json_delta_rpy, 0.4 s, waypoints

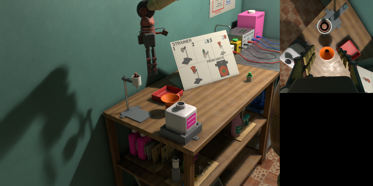R 702 280 258, 0 -1 -100, 76 -65 0, 72. Base. Camera -127 1242 761, 62 -65 -45, -75 -66 -9

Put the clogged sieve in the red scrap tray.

{"arm": {"position": {"x": 42.3, "y": 52.6, "z": 38.6}, "rotation": {"roll": 0.1, "pitch": 0.1, "yaw": -22.6}, "grip": 0.27}, "base": {"forward": -0.1, "left": 0.0, "turn_left": 0.0}}
